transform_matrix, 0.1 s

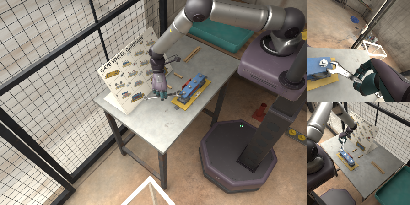R 429 315 882, -1 -1 -100, -71 71 0, 13, tips 15 33 124, 24 60 126, 6 61 125, -10 44 56, -22 42 51. Base. Camera -75 898 1883, 42 -42 -81, -76 -65 -6
matrix: -0.707 -0.707 -0.013 0.429 -0.707 0.708 -0.007 0.315 0.014 0.004 -1.000 0.882; gripper: 0.013; thumb: 0.015 0.033 0.124; index: 0.024 0.060 0.126; middle: 0.006 0.061 0.125; ring: -0.010 0.044 0.056; little: -0.022 0.042 0.051
base: 0.000 0.000 0.000

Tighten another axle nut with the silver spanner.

matrix: -0.720 -0.694 -0.021 0.425 -0.694 0.720 -0.002 0.311 0.016 0.013 -1.000 0.882; gripper: 0.001; thumb: 0.019 0.050 0.118; index: 0.022 0.048 0.122; middle: 0.005 0.055 0.123
